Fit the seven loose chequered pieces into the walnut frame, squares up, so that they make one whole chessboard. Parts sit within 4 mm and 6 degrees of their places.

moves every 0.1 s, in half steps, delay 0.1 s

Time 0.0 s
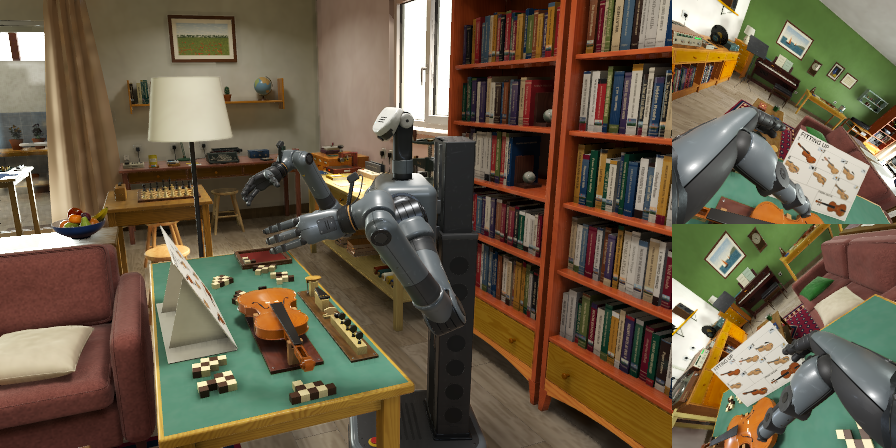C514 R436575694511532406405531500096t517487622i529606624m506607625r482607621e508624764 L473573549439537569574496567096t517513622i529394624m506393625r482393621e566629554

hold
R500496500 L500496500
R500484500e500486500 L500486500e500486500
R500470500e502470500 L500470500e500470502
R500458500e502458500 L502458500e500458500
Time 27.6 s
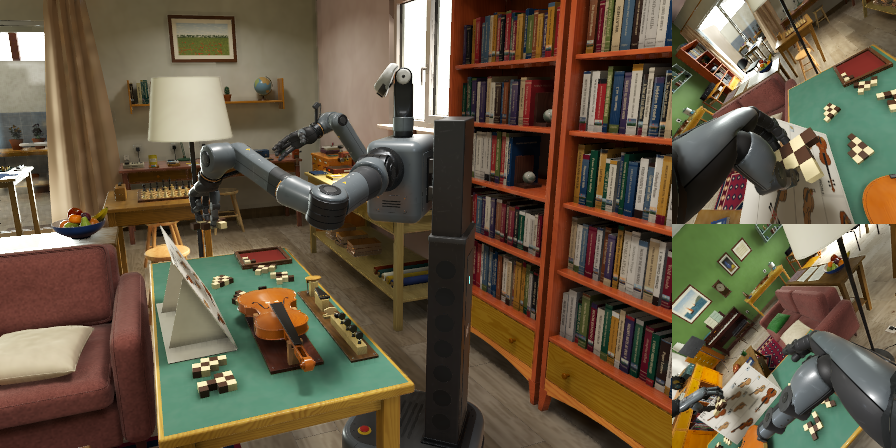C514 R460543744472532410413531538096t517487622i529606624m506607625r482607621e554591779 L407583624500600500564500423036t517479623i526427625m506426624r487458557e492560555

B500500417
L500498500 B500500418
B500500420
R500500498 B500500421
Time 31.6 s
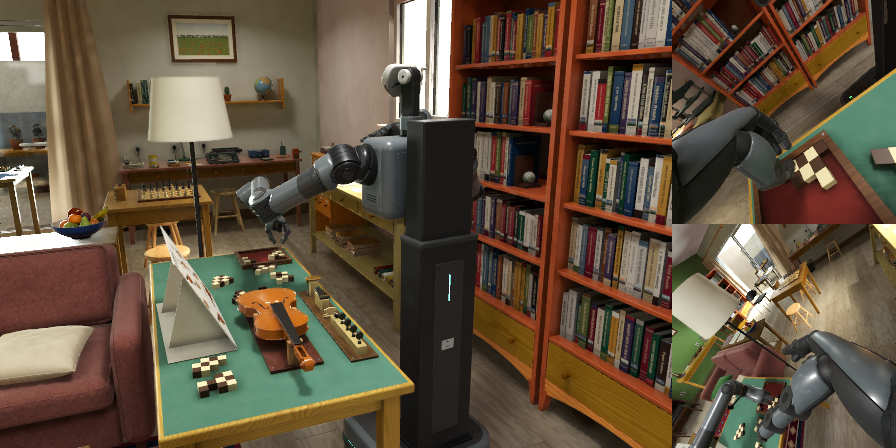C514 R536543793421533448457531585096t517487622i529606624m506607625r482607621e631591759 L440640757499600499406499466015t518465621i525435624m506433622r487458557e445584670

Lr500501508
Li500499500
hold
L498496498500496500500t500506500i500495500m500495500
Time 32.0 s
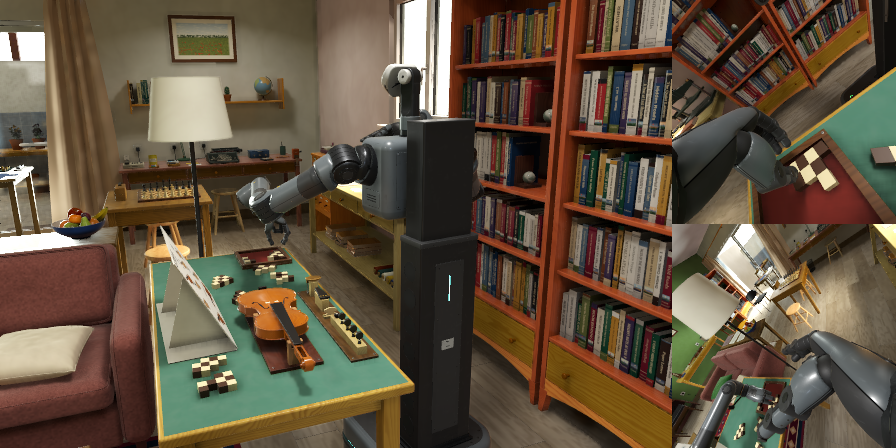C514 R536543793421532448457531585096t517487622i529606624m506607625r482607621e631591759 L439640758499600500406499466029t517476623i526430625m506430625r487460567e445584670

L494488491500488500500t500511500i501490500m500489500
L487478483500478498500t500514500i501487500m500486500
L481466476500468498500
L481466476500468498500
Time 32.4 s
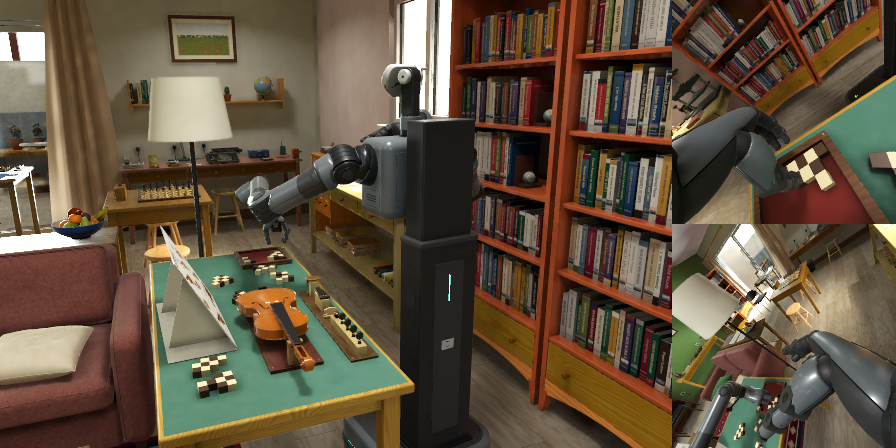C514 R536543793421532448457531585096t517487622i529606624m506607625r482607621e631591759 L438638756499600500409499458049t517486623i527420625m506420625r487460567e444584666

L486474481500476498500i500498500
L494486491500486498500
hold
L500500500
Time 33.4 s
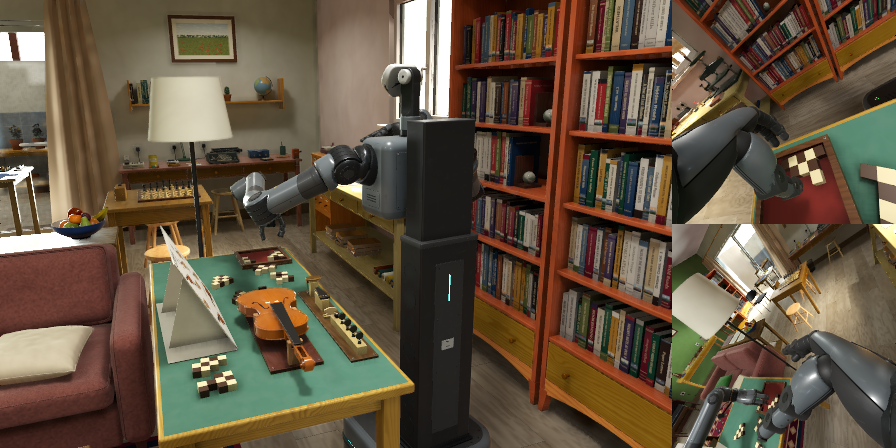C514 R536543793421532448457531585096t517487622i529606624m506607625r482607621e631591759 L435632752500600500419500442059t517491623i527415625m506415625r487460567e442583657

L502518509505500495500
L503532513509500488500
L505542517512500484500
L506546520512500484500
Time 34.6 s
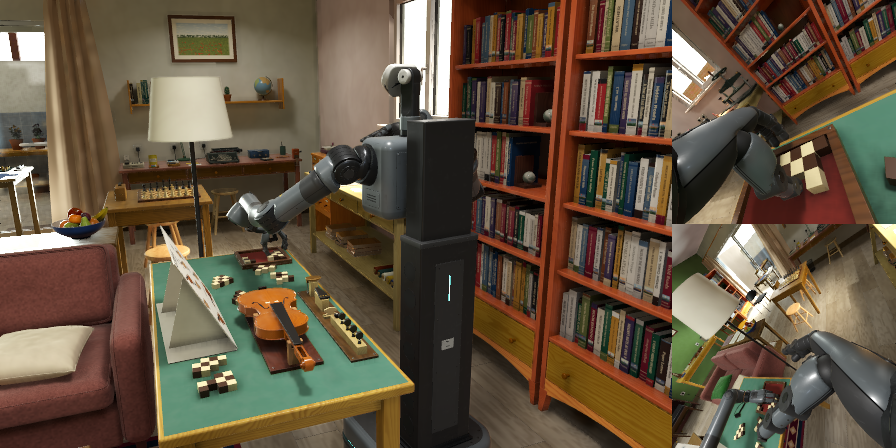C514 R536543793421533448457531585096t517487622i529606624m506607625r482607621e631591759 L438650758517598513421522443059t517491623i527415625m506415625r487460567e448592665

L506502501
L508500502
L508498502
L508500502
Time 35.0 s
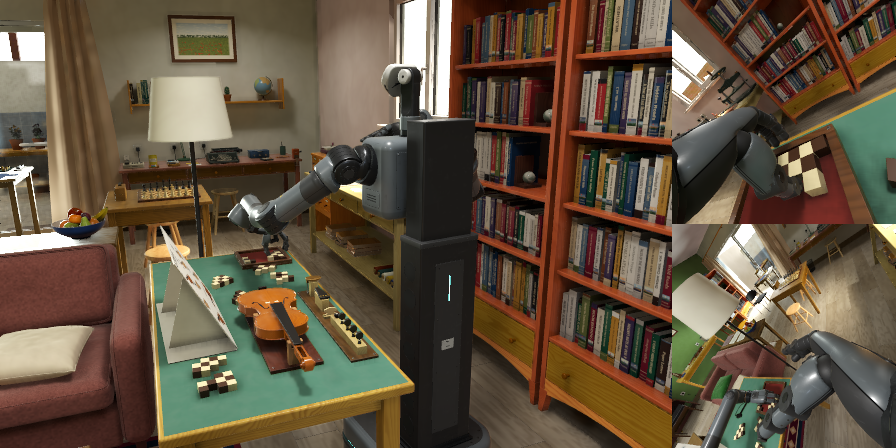C514 R536543793421532448457531585096t517487622i529606624m506607625r482607621e631591759 L439651759517598513421521443059t517491623i527415625m506415625r487460567e449592665

L505500503
L507500504
L507498504
L508500502
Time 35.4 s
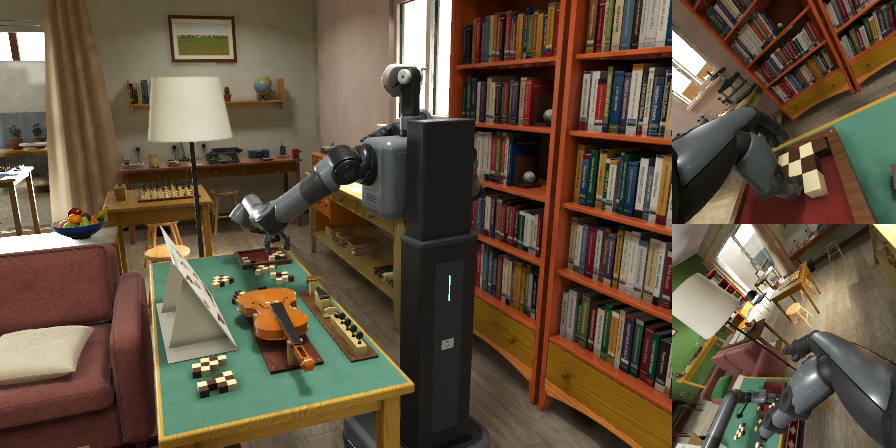C514 R536543793421532448457531585096t517487622i529606624m506607625r482607621e631591759 L441650759517598513421521443060t517491623i527415625m506415625r487460567e449593665

L506500501
L504500501
hold
L498496500
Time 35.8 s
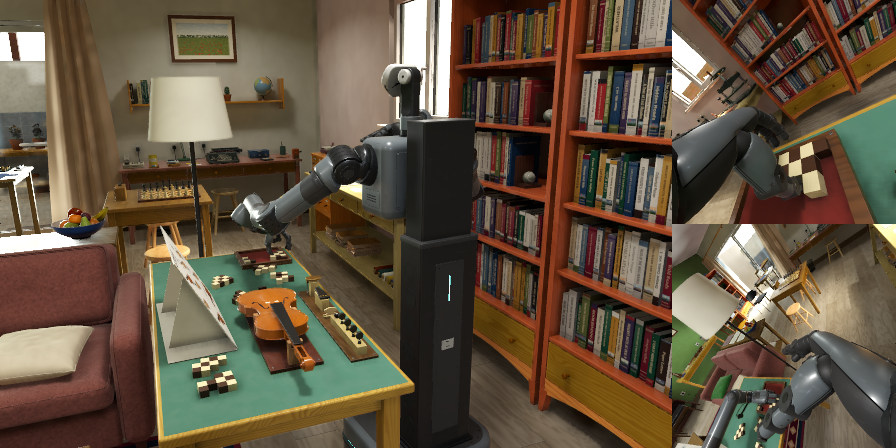C514 R536543793421532448457531585096t517487622i529606624m506607625r482607621e631591759 L441650760517598513421521443060t517491623i527415625m506415625r487460567e449593665

L496488497
L498476498
L500472500
L500480500
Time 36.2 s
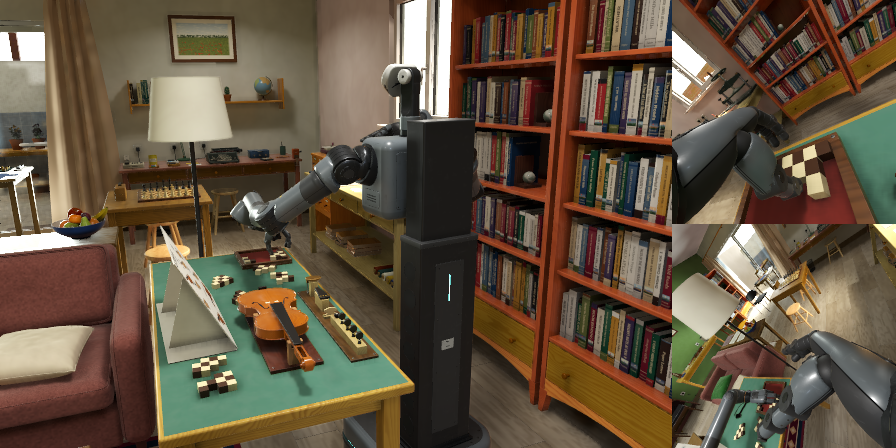C514 R536543793421532448457531585096t517487622i529606624m506607625r482607621e631591759 L441646759517598513421521443060t517491623i527415625m506415625r487460567e448592664

hold
hold
hold
hold
L497498483
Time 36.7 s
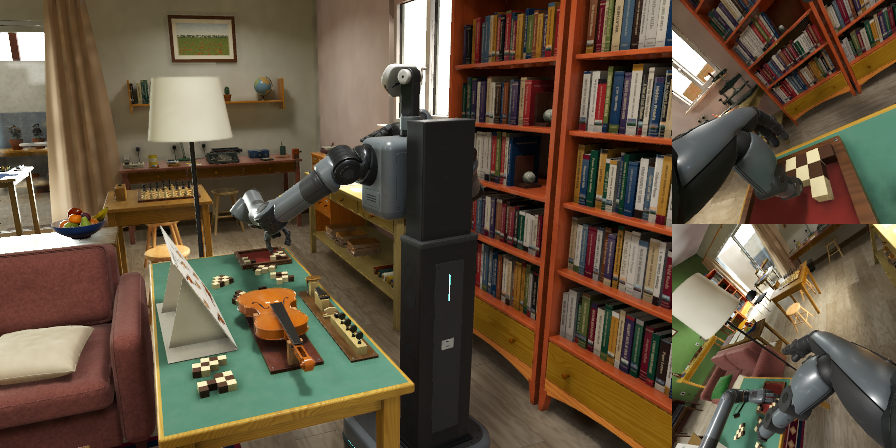C514 R536543793421532448457531585096t517487622i529606624m506607625r482607621e631591759 L441646759517598513421521443060t517491623i527415625m506415625r487460567e448592663

L493496464500498502500
L487494434501496506500e489488424
L482492408504494511500
L481488394511494517500
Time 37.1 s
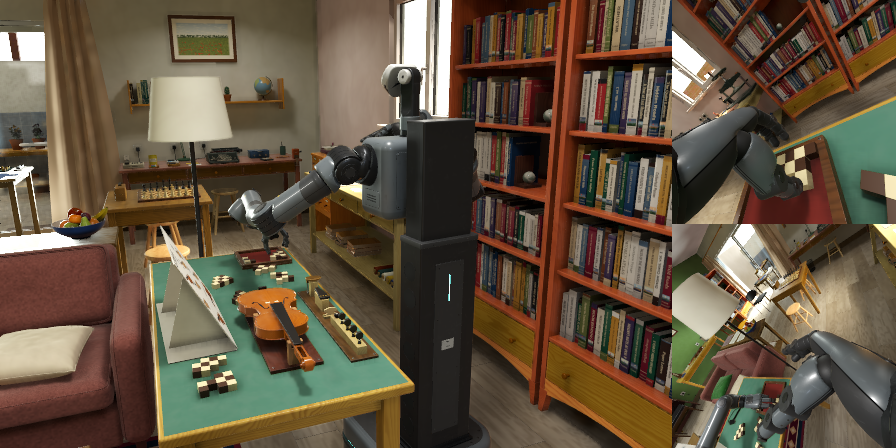C514 R536543793421532448457531585096t517487622i529606624m506607625r482607621e631591759 L438644746512598514421518441060t517491623i527415625m506415625r487460567e447590648

L482486392514494521500
L484484392513494525500
L484486392511494527500
L482490390507494524500
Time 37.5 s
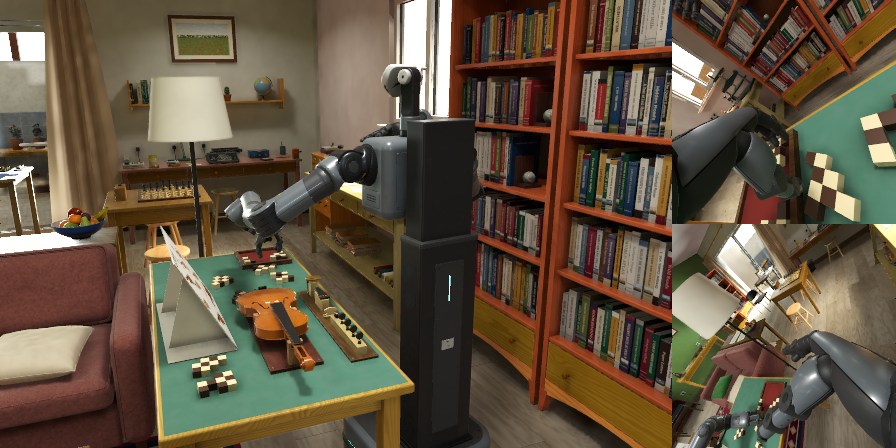C514 R536543793421532448457531585096t517487622i529606624m506607625r482607621e631591759 L434641726496597524421512439060t517491623i527415625m506415625r487460567e449584627

L479494383500494520500
L478500381491492512500
L478504383483490505500
L475510386479492494500e527466457
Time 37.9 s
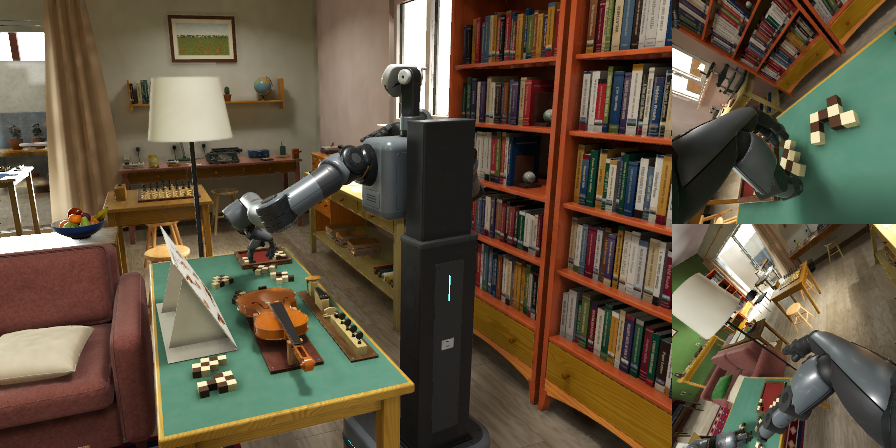C514 R536543793421532448457531585096t517487622i529606624m506607625r482607621e631591759 L430640702482596522424501435060t517491623i527415625m506415625r487460567e459575605

L474514390477492485500e516470473
L473516392478492479500e510480484
L474518390480494477500e509488488
L472518388486494481500e513492486
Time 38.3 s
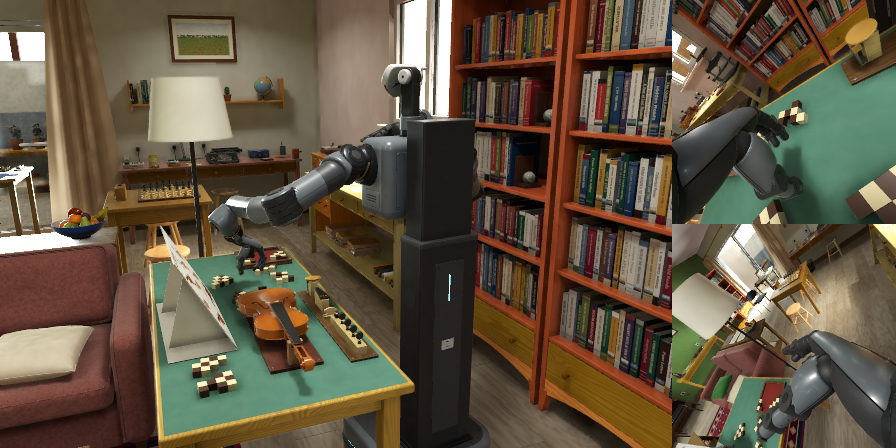C514 R536543793421532448457531585096t517487622i529606624m506607625r482607621e631591759 L425642678492599506427499431060t517491623i527415625m506415625r487460567e464569598

L475518393488494487500
L483518417
L489518445496496499500
L495514474
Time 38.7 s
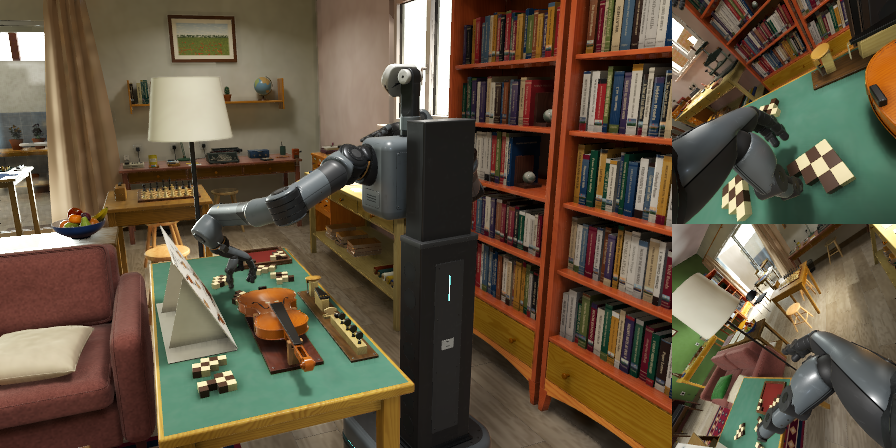C514 R536543793421533448457531585096t517487622i529606624m506607625r482607621e631591759 L420646656499600500430500429060t517491623i527415625m506415625r487460567e468568594

L497510493
hold
hold
hold
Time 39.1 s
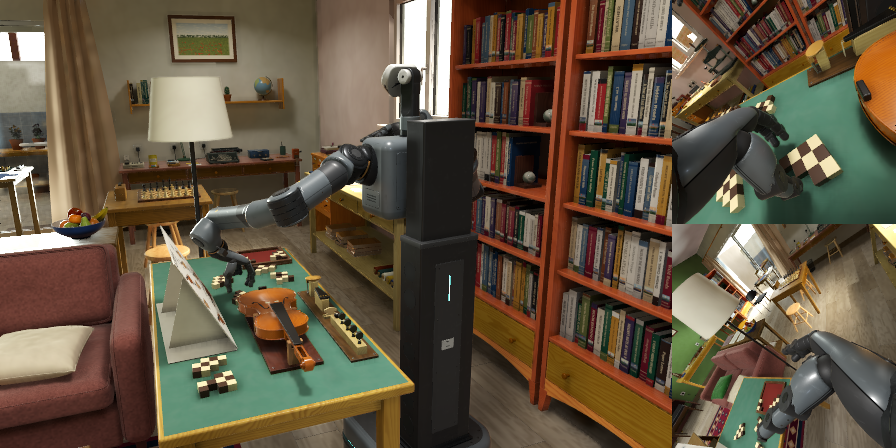C514 R536543793421532448457531585096t517487622i529606624m506607625r482607621e631591759 L420647655499600499430499428060t517491623i527415625m506415625r487460567e468568594

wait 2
L500510498
L500520498500502500500
L500524500
L500522500
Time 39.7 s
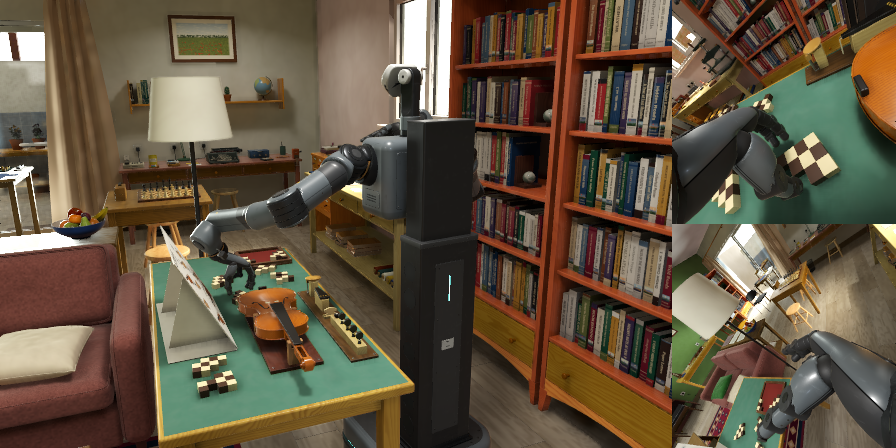C514 R536543793421532448457531585096t517487622i529606624m506607625r482607621e631591759 L420650655499600499430499429060t517491623i527415625m506415625r487460567e468569594

L500518500
L500512500
hold
hold
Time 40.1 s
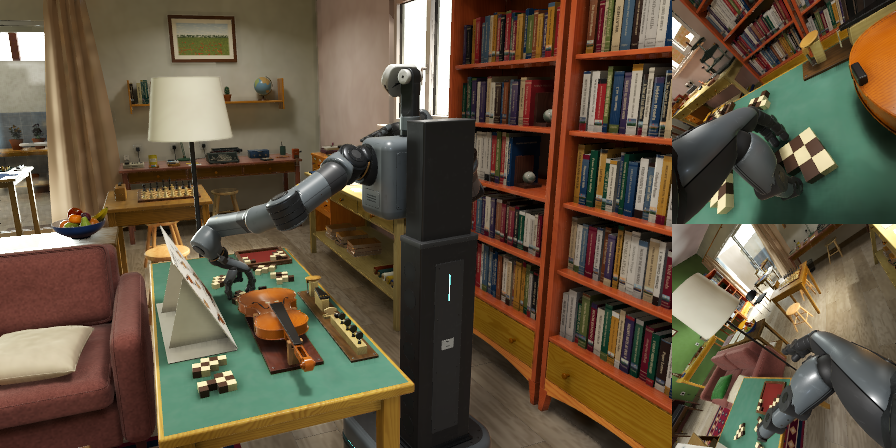C514 R536543793421532448457531585096t517487622i529606624m506607625r482607621e631591759 L420654655499600499430499429060t517491623i527415625m506415625r487460567e468571596

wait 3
Lt500493500i499506500m500506500
Lt500487500i499511500m500511500
Lt500488500i499512500m500512500
Lt500498500i500501500m500501500
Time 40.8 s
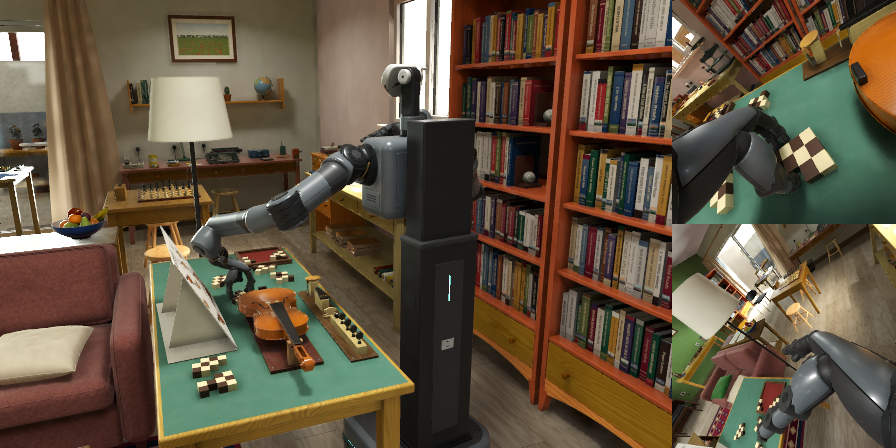C514 R536543793421532448457531585096t517487622i529606624m506607625r482607621e631591759 L420654655499600499430499429043t517483623i526423625m506423625r487460567e468571596

Lt501495499i500502499m500502499r500500498
Lt501488498i500504499m500504498r500500497
Lt501485497i499508499m500508498r500500497
Lr500500497
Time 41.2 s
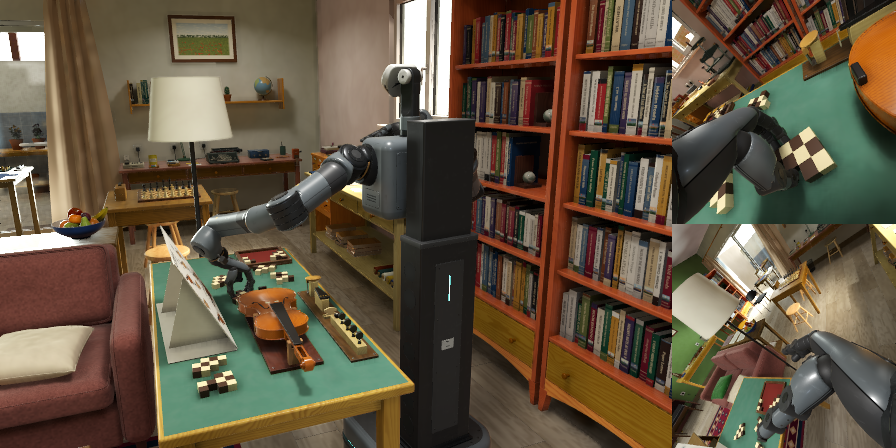C514 R536543793421532448457531585096t517487622i529606624m506607625r482607621e631591759 L420654655499600499430499429037t517479623i526425624m506425624r487460565e468571596

L500492500t501486498i499508499m500508499r500500497
L500480500r500500497
L500468510500498498500r500500497e497480495
L502458529500492498500m500507498r500500497
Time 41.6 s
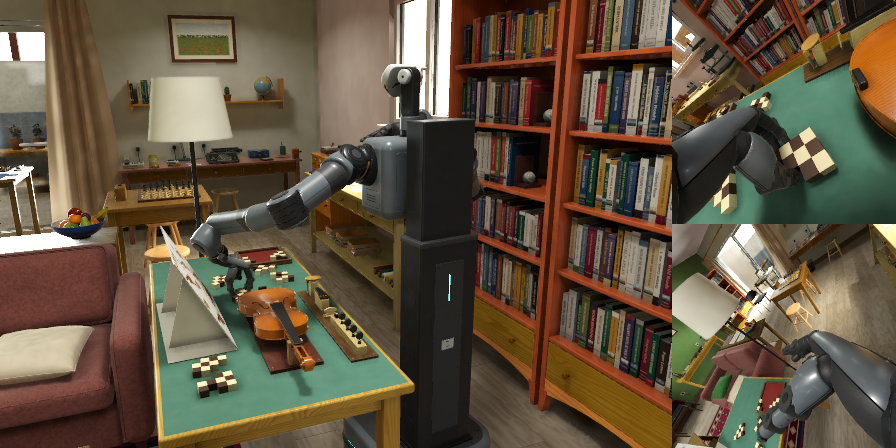C514 R536543793421533448457531585096t517487622i529606624m506607625r482607621e631591759 L420651655499600499430499429036t517479623i526426625m506426625r487460561e468571595

L502456558498484500500
L506466589498476500500r500499498
L506476609500472500500
L504482615502470500500e470502526
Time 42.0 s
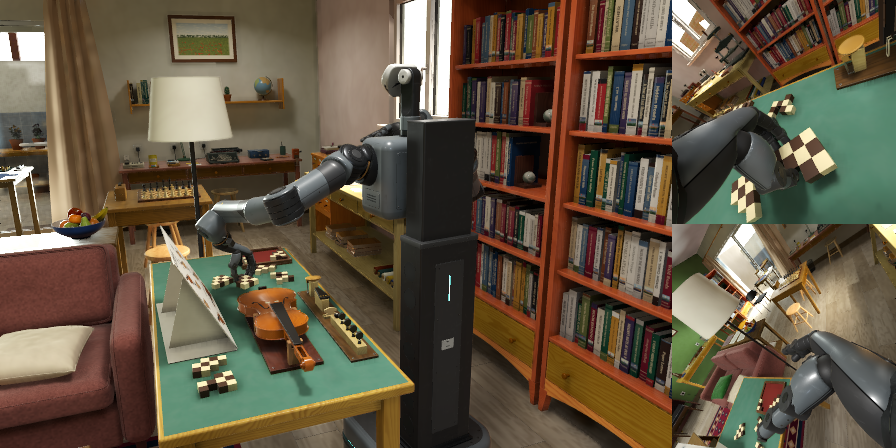C514 R536543793421532448457531585096t517487622i529606624m506607625r482607621e631591759 L421643673500600498443498418036t517479624i526426625m506426624r487459558e464568597

L504486615502470500500r500499499e465498531
L504490615500468500500
L506492620500468500500
L506492620502468500500
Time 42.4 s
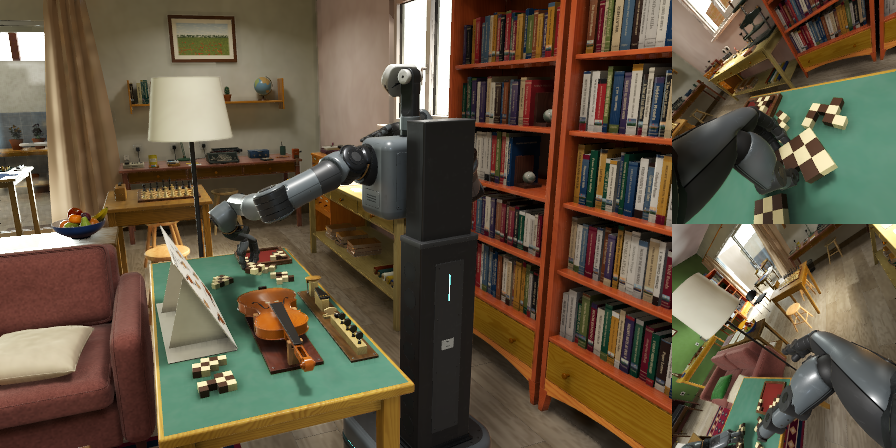C514 R536543793421533448458531585096t517487622i529606624m506607625r482607621e631591759 L422640698500600498463498407036t517479624i526426625m506426624r487458557e455568606

L506492618502468502500
L506494618502468502500
L504496617502468500500
L504496617502468500500e476546575
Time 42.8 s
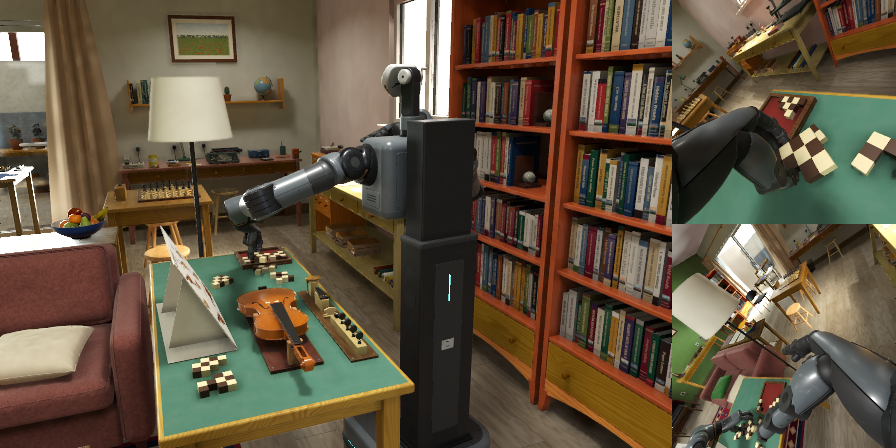C514 R536543793421533448458531585096t517487622i529606624m506607625r482607621e631591759 L423639720499600497483497401036t517479624i526426625m506426624r487458557e448569616

L504496619502468502500e487564583
L504498619502468502500
L505500622502468502500
L506500620502470502500
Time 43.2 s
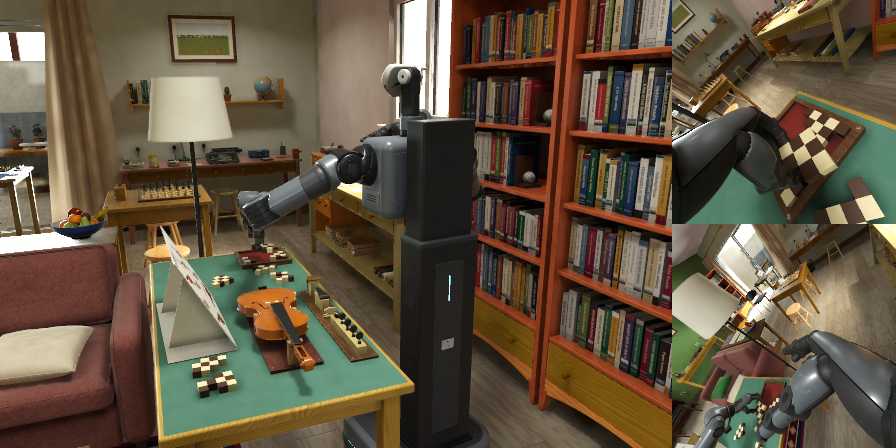C514 R536543793421533448458531585096t517487622i529606624m506607625r482607621e631591759 L423639746499600498507498400036t517479624i526426625m506426624r487458557e445581634

L504500615502470502500
L505502605500472500500
L507504585500478500500
L506504560502484502500
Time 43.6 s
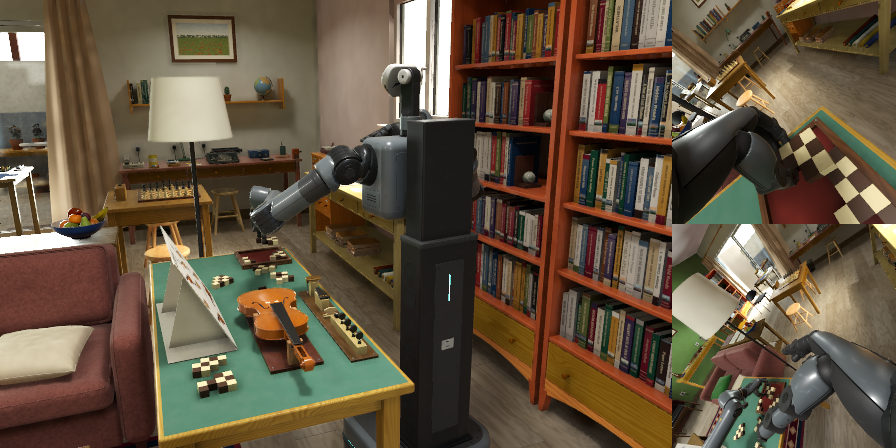C514 R536543793421533448458531585096t517487622i529606624m506607625r482607621e631591759 L425639772500600498529498404036t517479624i526426625m506426624r487458557e448591661

L501504533502490502500
L500504512
L500504502
hold
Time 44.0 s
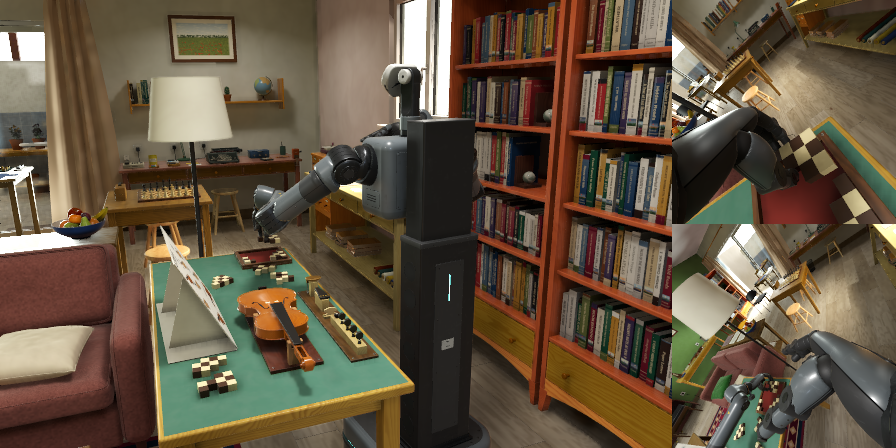C514 R536543793421533448457531585096t517487622i529606624m506607625r482607621e631591759 L425640776499600498534499406036t517479624i526426625m506426624r487458557e449592665

hold
hold
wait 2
L496508499498498498500
L494518499
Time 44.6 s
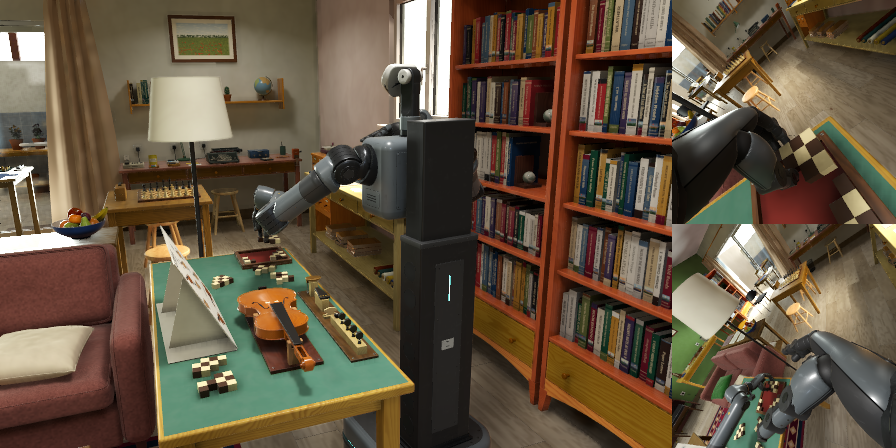C514 R536543793421532448457531585096t517487622i529606624m506607625r482607621e631591759 L425640776499600498534499406036t517479624i526426625m506426624r487458557e449593665

L496524499498498498500
L498524498
L500518498
L500510500
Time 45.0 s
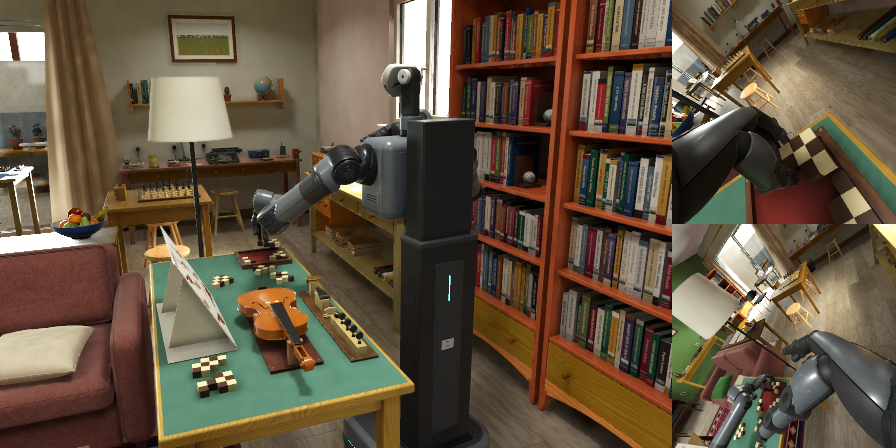C514 R536543793421532448457531585096t517487622i529606624m506607625r482607621e631591759 L424645776500600497535497406036t517479624i526426625m506426624r487458557e450594666

L500504500
hold
hold
hold
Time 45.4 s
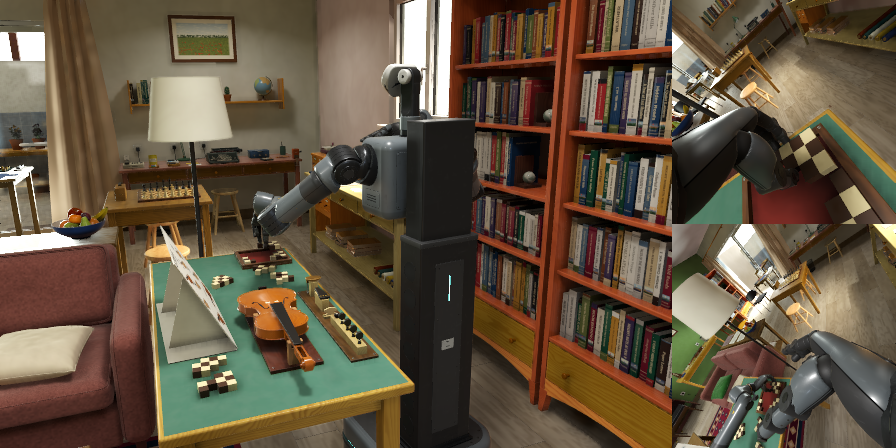C514 R536543793421532448457531585096t517487622i529606624m506607625r482607621e631591759 L424647776500600497535497406036t517479624i526426625m506426624r487458557e451594666

hold
L502500500
L502502500500500498500
L502504500
L500504500
L500506500
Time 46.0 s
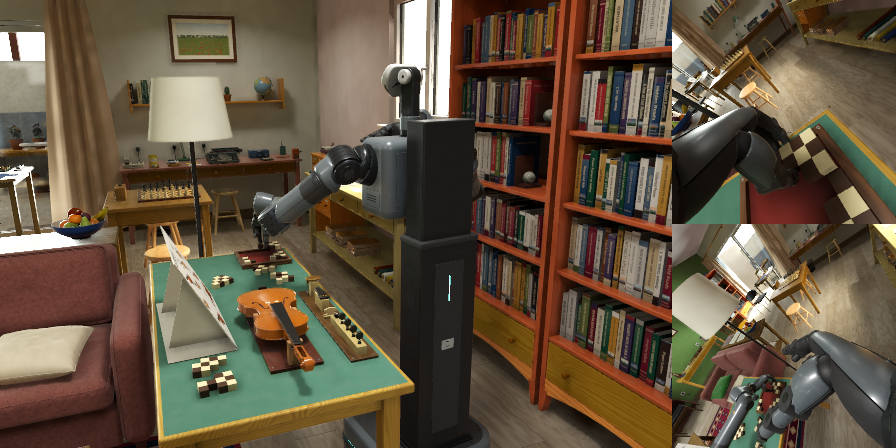C514 R536543793421532448457531585096t517487622i529606624m506607625r482607621e631591759 L424647776501600497535497406036t517479624i526426625m506426624r487458557e451594666

L500506500
hold
hold
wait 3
L500504500
